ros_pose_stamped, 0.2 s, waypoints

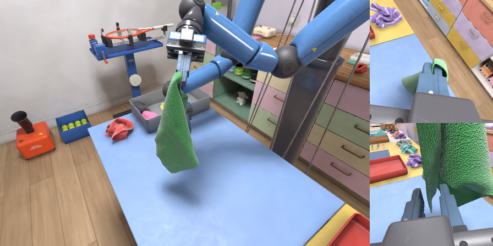R 593 -13 193, 38 92 -12, 92 -36 13, 26. L 614 24 391, 59 61 -53, 76 -63 11, 2. Base. Camera 850 402 607, -42 -66 -62, -83 56 -3
right_pose: {position: {x: 0.5932, y: -0.0132, z: 0.1933}, orientation: {x: -0.595, y: -0.456, z: -0.572, w: 0.333}}
right_gripper: {position: 0.0256}
left_pose: {position: {x: 0.6139, y: 0.0243, z: 0.3911}, orientation: {x: -0.780, y: -0.397, z: -0.457, w: 0.159}}
left_gripper: {position: 0.0019}
base: {forward: 0.0000, left: 0.0000, turn_left: 0.000}

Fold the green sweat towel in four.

right_pose: {position: {x: 0.5932, y: -0.0132, z: 0.1932}, orientation: {x: -0.595, y: -0.456, z: -0.572, w: 0.333}}
right_gripper: {position: 0.0000}
left_pose: {position: {x: 0.6140, y: 0.0243, z: 0.3912}, orientation: {x: -0.780, y: -0.398, z: -0.457, w: 0.159}}
left_gripper: {position: 0.0000}
